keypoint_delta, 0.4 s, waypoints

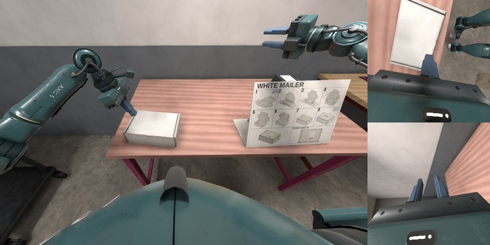R 315 121 547, -58 15 80, 33 94 6, 30. L -203 331 362, 35 94 -1, -4 0 -100, 0. Base. Head -3 47. Camera 522, 0 73 68, 100 0 0

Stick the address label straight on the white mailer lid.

R500500500500500500500500500 L500500500499500496500500505 B499434528 E500500
